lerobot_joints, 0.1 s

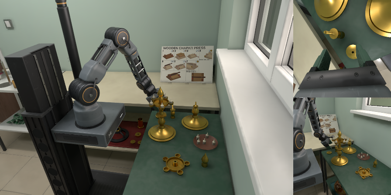R joints -57 41 118 -91 28 -6, 379 325 87, 57 1 -82, -43 -85 -31, 72. Torso joints 486. Base. Camera 579 -804 757, -22 85 -47, 97 22 -6
{"j1.pos": -56.6, "j2.pos": 40.9, "j3.pos": 118.1, "j4.pos": -90.8, "j5.pos": 27.7, "j6.pos": -6.3, "grip.pos": 76, "t1.pos": 486.4, "forward.pos": 0.0, "left.pos": 0.0, "turn_left.pos": 0.0}

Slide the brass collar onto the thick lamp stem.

{"j1.pos": -57.9, "j2.pos": 42.7, "j3.pos": 119.4, "j4.pos": -97.6, "j5.pos": 30.4, "j6.pos": -14.9, "grip.pos": 76, "t1.pos": 486.4, "forward.pos": 0.0, "left.pos": 0.0, "turn_left.pos": 0.0}
